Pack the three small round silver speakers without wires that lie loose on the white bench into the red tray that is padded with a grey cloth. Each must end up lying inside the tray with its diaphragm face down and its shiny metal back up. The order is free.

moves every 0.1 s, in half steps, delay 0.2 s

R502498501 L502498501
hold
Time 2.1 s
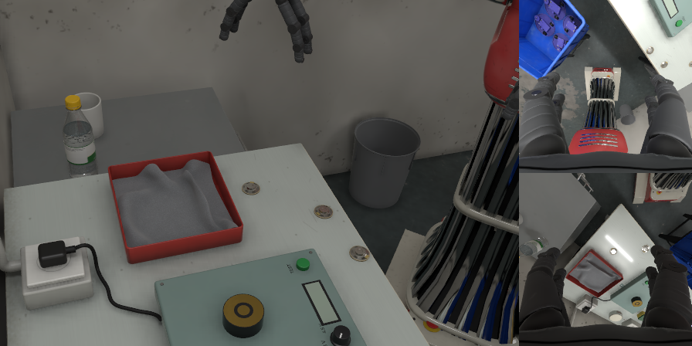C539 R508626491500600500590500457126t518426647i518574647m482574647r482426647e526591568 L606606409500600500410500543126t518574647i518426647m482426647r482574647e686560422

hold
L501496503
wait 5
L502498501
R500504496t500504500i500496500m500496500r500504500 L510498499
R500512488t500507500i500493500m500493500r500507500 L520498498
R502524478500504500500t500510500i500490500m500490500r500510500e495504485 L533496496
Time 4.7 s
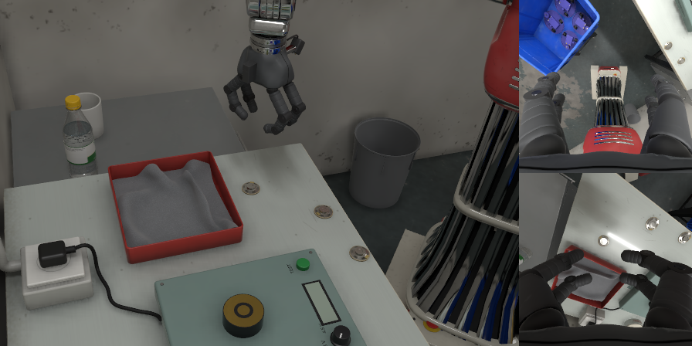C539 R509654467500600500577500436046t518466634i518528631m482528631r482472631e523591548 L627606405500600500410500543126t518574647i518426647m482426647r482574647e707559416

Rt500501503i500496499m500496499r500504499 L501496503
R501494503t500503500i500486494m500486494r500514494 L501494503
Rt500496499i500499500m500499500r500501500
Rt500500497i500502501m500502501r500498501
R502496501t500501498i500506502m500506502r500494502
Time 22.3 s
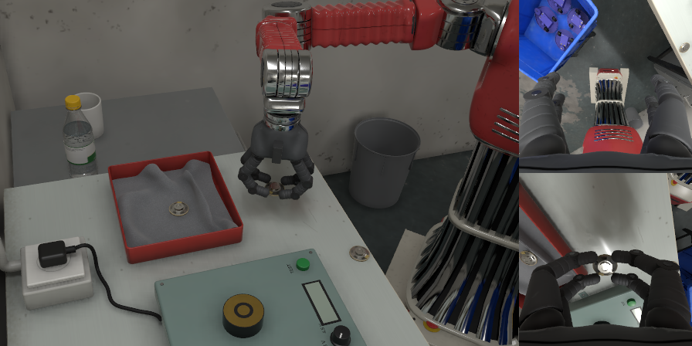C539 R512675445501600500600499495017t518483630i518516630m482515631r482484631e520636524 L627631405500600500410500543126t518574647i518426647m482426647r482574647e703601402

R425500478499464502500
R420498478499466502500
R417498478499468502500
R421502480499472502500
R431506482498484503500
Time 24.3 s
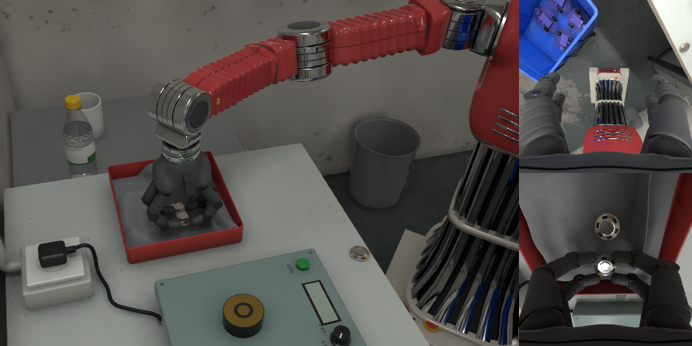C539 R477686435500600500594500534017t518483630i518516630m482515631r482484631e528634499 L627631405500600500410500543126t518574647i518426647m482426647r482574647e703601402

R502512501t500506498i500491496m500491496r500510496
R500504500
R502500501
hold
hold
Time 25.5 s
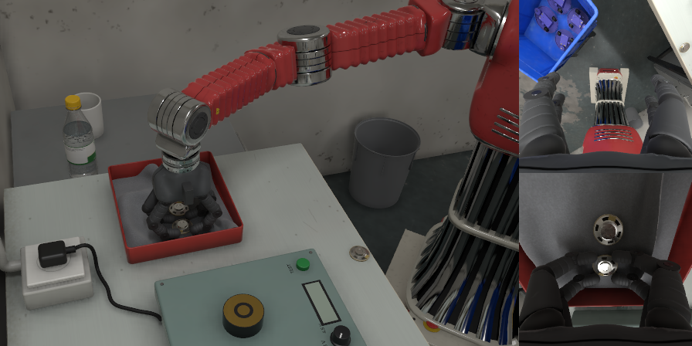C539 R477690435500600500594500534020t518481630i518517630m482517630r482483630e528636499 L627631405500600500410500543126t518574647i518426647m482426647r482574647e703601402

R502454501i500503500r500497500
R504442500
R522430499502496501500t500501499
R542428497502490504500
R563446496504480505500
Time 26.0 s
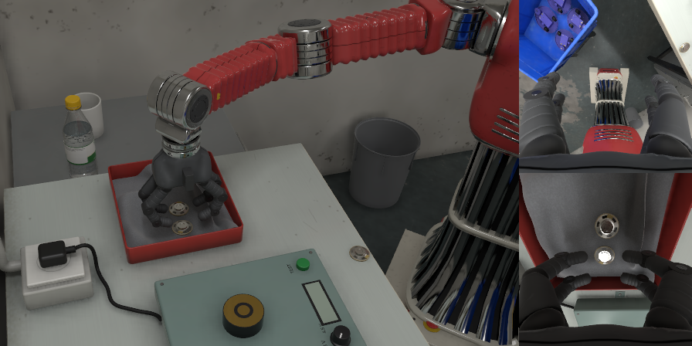C539 R477681435500600500594500534044t518470632i518530631m482529631r482470631e528632499 L627631405500600500410500543126t518574647i518426647m482426647r482574647e703601402

R579470494506470506500
R579488494508466507500
R574496493508466507500
R569498495508466507500e497500510
R567498494506466506500
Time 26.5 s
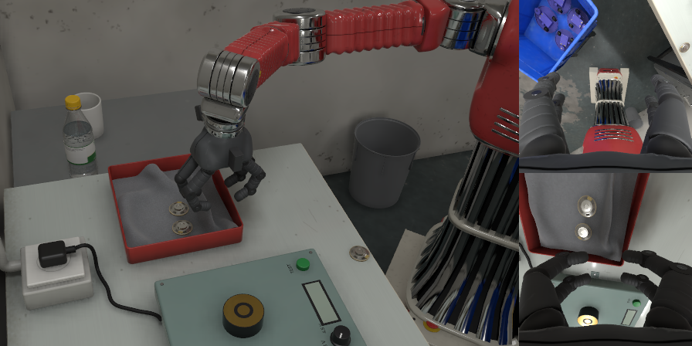C539 R493670433494600504585503553043t518471631i518530631m482530631r482470631e525630506 L627631405500600500410500543126t518574647i518426647m482426647r482574647e703601402

R566496495506466506500
R566496495508466507500e501484498
R564496494508468507500e502476497
R564494494508466507500e503472495
R566496495508466507500e504480489
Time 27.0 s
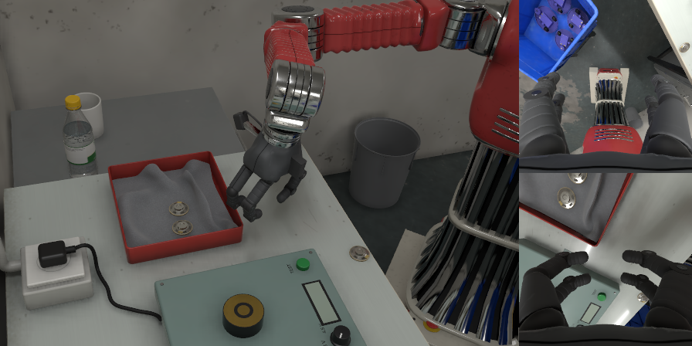C539 R511670431485599507564504577043t518471631i518530631m482530631r482470631e524629508 L627631405500600500410500543126t518574647i518426647m482426647r482574647e703601402

R569494495508466507500e507478485
R571496494508466507500e509478482
R574496493505468508500e511472478
R581498493506470506500e513468478
R586502493506472506500
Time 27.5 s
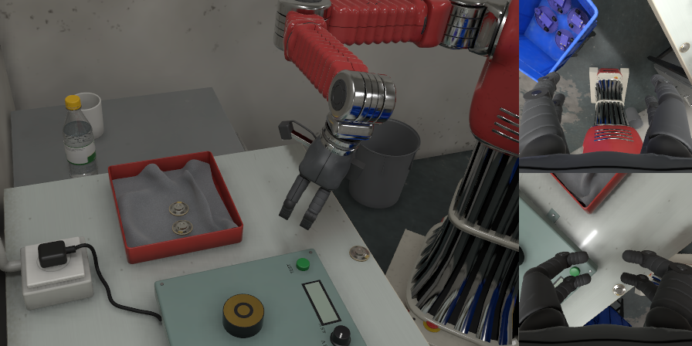C539 R531670429474596507534502594043t518471631i518530631m482530631r482470631e526621504 L627631405500600500410500543126t518574647i518426647m482426647r482574647e703601402

R570512496502482504500
R553528497502494501500
R532530498
R514524499
R503514502
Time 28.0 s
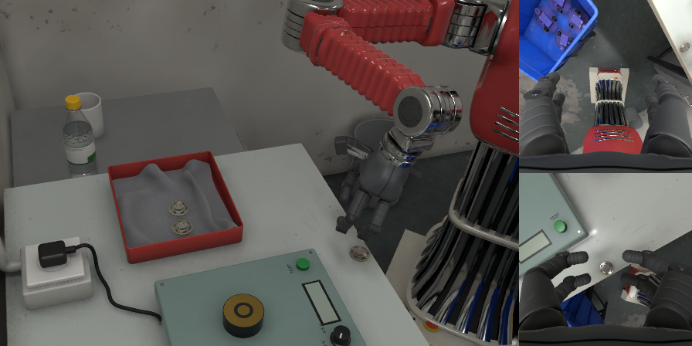C539 R548673428469595505518500598043t518471631i518530631m482530631r482470631e529620498 L627631405500600500410500543126t518574647i518426647m482426647r482574647e703601402

R502504501
hold
R501498503
hold
hold
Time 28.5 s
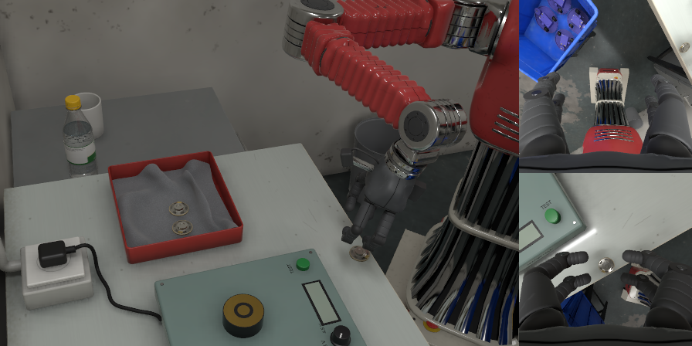C539 R550677427469595506518500598043t518471631i518530631m482530631r482470631e529621497 L627631405500600500410500543126t518574647i518426647m482426647r482574647e703601402

R499512502
R496528502
R496540502
R496542502
R498538503
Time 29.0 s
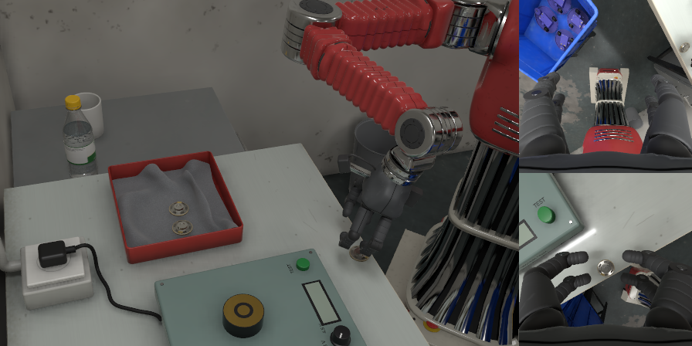C539 R549681428470595506518500598043t518471631i518530631m482530631r482470631e529623497 L627631405500600500410500543126t518574647i518426647m482426647r482574647e703601402

R498530503
R501522503
R502516501
R500510500
R500504500
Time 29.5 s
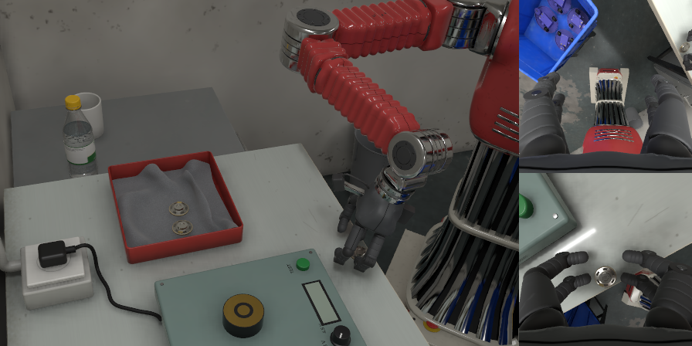C539 R549691428470595506518500598043t518471631i518530631m482530631r482470631e528628497 L627631405500600500410500543126t518574647i518426647m482426647r482574647e703601402

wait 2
Rt500504500i500497500m500497501r500503501
Rt500505500i500493500m500493501r500506501
Ri500490500m500490501r500510501
Rt500503500i500495500m500495500r500505500
R501502503i500495500m500495500r500505500
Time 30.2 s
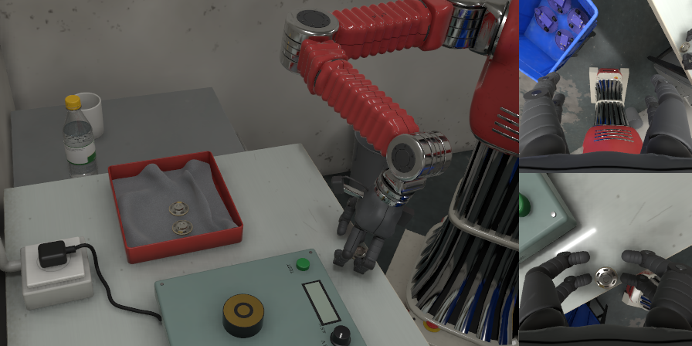C539 R549691428470595505518500598035t518475631i518526631m482526630r482474630e528628497 L627631405500600500410500543126t518574647i518426647m482426647r482574647e703601402

Rt500502500m500500501r500500501
Rt500502500r500500501
Rt500503500
Rt500500499i500498499m500498499r500502499
Rt500501499i500495498m500495498r500505498
Rt500503498i500492497m500491497r500509497
Ri500493497m500491497r500509497
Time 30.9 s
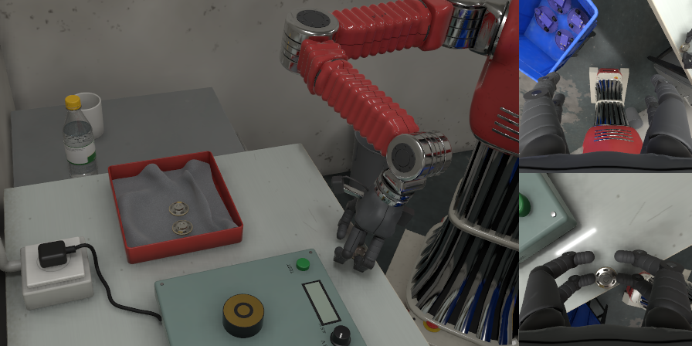C539 R549691428470595505518500598024t518479630i518519630m482523630r482477630e528628497 L627631405500600500410500543126t518574647i518426647m482426647r482574647e703601402

hold
hold
hold
hold
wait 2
R501498503
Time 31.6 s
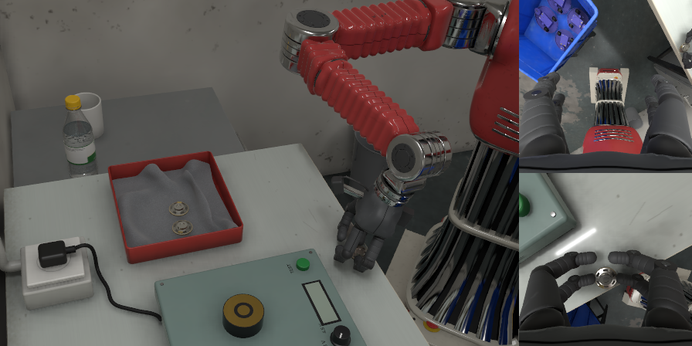C539 R549692428470595505518500598014t518482628i518511627m482523630r482477630e528628497 L627631405500600500410500543126t518574647i518426647m482426647r482574647e703601402

R501494503
R501484503
R500474500
R500460500
R499446502
R492430505e500468504
R480422506e497462512
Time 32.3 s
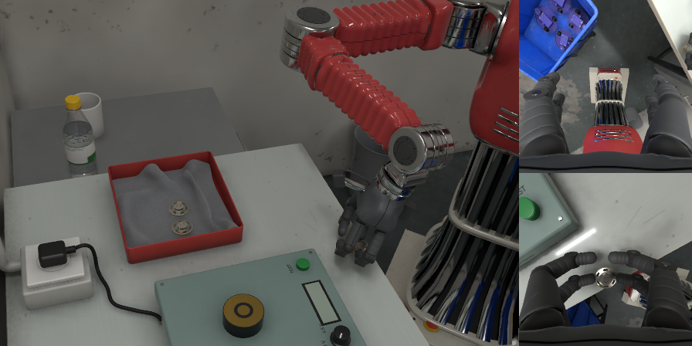C539 R548685428469595506518500598014t518482628i518511627m482523630r482477631e528625498 L627631405500600500410500543126t518574647i518426647m482426647r482574647e703601402

R451432512500498500500e491472527
R424450517500496500500e484484542
R408474521500494500500e481492551
R402490523500492500500
R399500523500490500500
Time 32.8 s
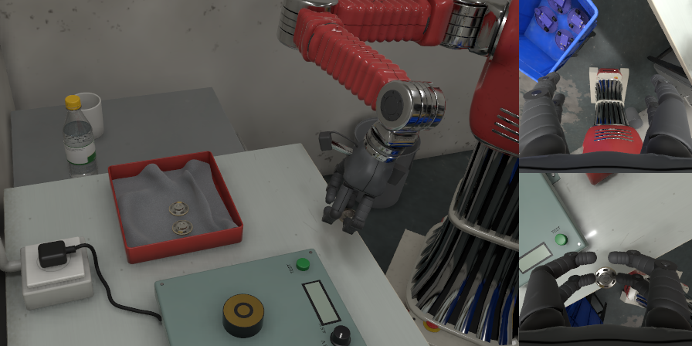C539 R538670430470595505517500599013t518482628i518511627m482523630r482477631e526619503 L627630405500600500410500543126t518574647i518426647m482426647r482574647e703601402

R399498523500490500500
R401498524500490500500
R401498524499488502500
R402500523499488502500
R402498523499490502500
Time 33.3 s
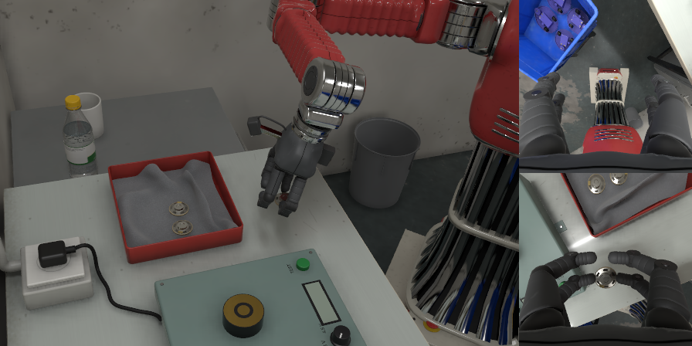C539 R509670436470595502507500600013t518482628i518511627m482523630r482477631e522621518 L627631405500600500410500543126t518574647i518426647m482426647r482574647e703601402

R399498523499490502500
R399498523499490502500
R399498523499490502500e499500506
R402498523499490502500e501494498
R409502522e502498489
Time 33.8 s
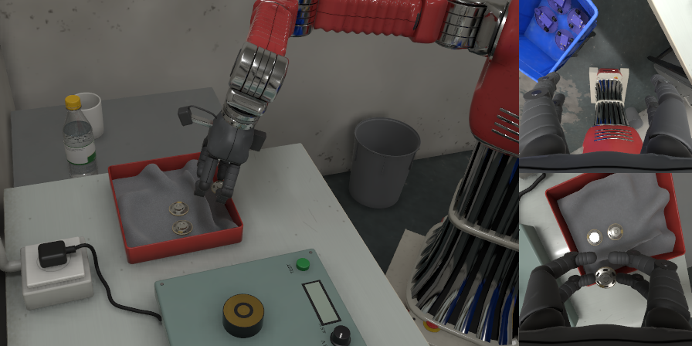C539 R482670442470595499497500600013t518482628i518511627m482523630r482477631e521622522 L627631405500600500410500543126t518574647i518426647m482426647r482574647e703601402

R418508520499496502500e503506483
R435518515
R453524509
R473522507
R485518505
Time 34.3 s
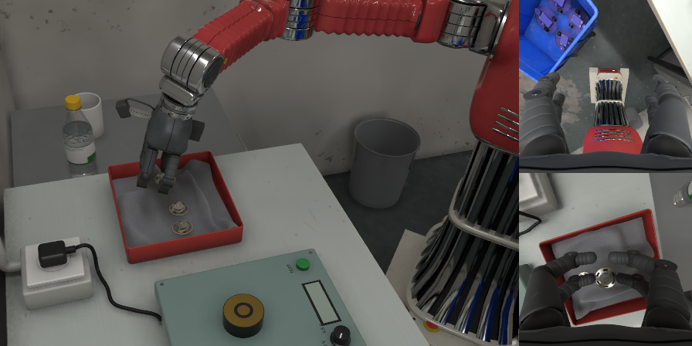C539 R461673447470595497492500600013t518482628i518511627m482523630r482477631e521623518 L627631405500600500410500543126t518574647i518426647m482426647r482574647e703601402

R493510503
R497504501
hold
hold
R502496501
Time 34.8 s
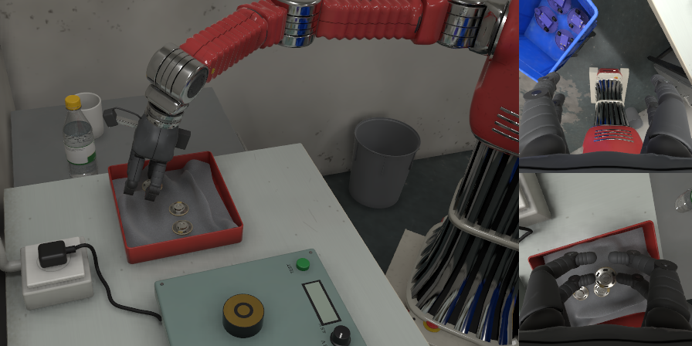C539 R456678448469595497492500600013t518482628i518511627m482523630r482477631e522625516 L627631405500600500410500543126t518574647i518426647m482426647r482574647e703601402

hold
R502498501
R502514501
R501530503
R501538503
R502534501
R503528502
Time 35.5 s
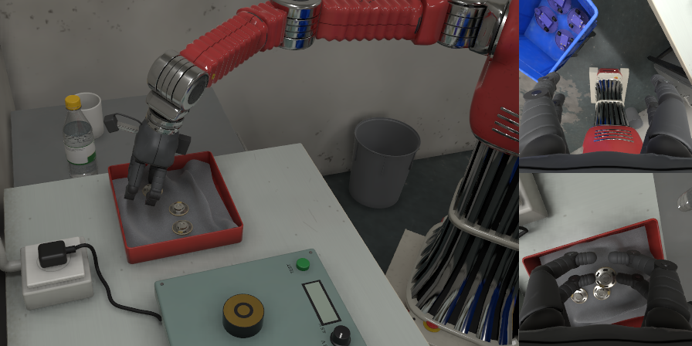C539 R456682448469595497492500600013t518482628i518511627m482523630r482477631e521627517 L627631405500600500410500543126t518574647i518426647m482426647r482574647e703601402

R501518503500498500500
R501510503
R502504501500500500500
hold
hold
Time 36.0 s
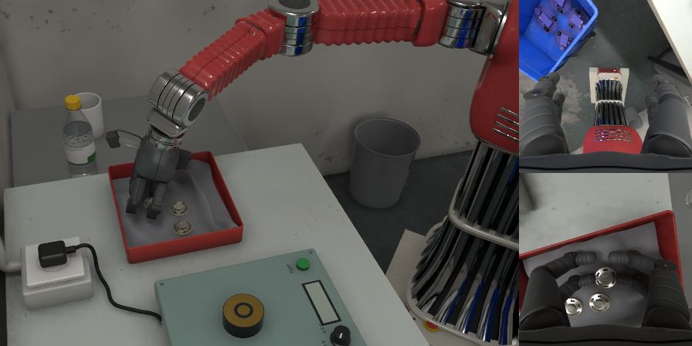C539 R456689448469595497492500600013t518482628i518511627m482523630r482477631e521630517 L627631405500600500410500543126t518574647i518426647m482426647r482574647e703601402

hold
Rt500499500i500502501m500493497r500508497
R500494500t500494501i500509502m500499498r500501498
R500492500t500489503i500517504m500506500r500494500
R502488501t500489502i500518503m500508500r500492500
R501480503m500509501r500491501
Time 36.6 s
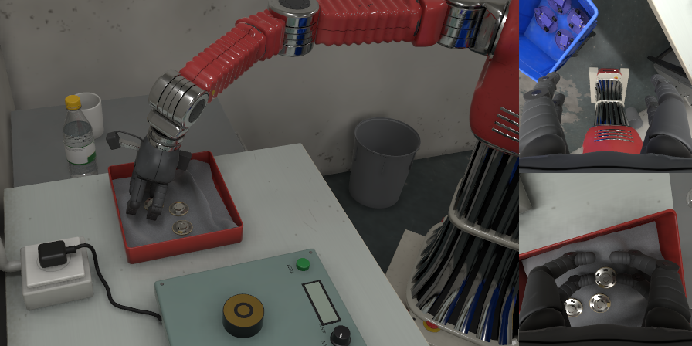C539 R456689448469595497492500600025t518477630i518518629m482523630r482477630e521629517 L627631405500600500410500543126t518574647i518426647m482426647r482574647e703601402

R501470503m500505501r500495501
R501456503r500498500
R502442501
R505426503
R510412506
